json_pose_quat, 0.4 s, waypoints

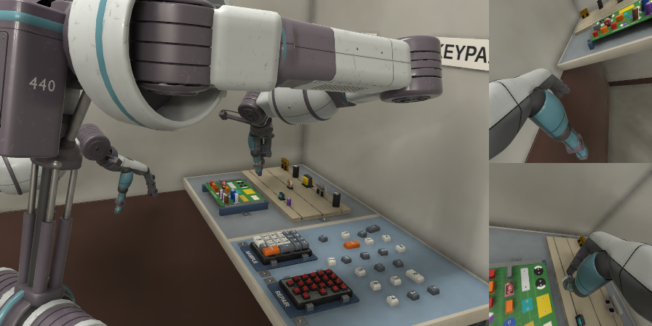R 673 37 93, 2 -1 -100, 97 26 2, 1, tips 22 42 153, 24 72 155, 8 54 80. L 425 338 -13, 5 2 -100, -100 2 -5, 119, tips 21 14 152, 30 -130 154, 6 -130 154. Base. Camera -410 -621 528, 79 52 -32, 56 -83 2
{"right": {"position": [0.673, 0.037, 0.093], "rotation": [0.009, 0.608, 0.794, 0.004], "gripper": 0.001, "thumb": [0.022, 0.042, 0.153], "index": [0.024, 0.072, 0.155], "middle": [0.008, 0.054, 0.080]}, "left": {"position": [0.425, 0.338, -0.013], "rotation": [0.025, -0.700, 0.714, -0.013], "gripper": 0.119, "thumb": [0.021, 0.014, 0.152], "index": [0.030, -0.130, 0.154], "middle": [0.006, -0.130, 0.154]}, "base": [0.000, 0.000, 0.000]}

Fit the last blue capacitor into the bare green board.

{"right": {"position": [0.624, 0.050, 0.094], "rotation": [-0.001, 0.288, 0.958, 0.012], "gripper": 0.000, "thumb": [0.023, 0.051, 0.151], "index": [0.026, 0.063, 0.152], "middle": [0.008, 0.055, 0.079]}, "left": {"rotation": [0.025, -0.700, 0.714, -0.012]}}
